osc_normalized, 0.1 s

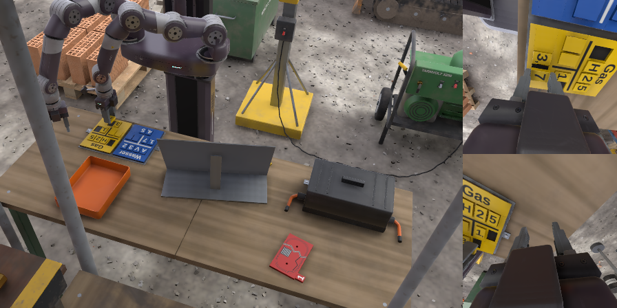R 482 -316 73, -1 0 -100, 67 -74 0, 50. L 310 -189 47, -1 1 -100, 100 0 -1, 37. Base. Camera 1566 722 1270, -69 -20 -69, -31 95 5

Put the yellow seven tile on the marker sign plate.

[0.001, 0.002, 0.000, 0.000, 0.000, 0.000, -0.06, 0.000, 0.000, 0.000, 0.000, 0.000, 0.000, 0.45, 0.000, 0.000, 0.000]
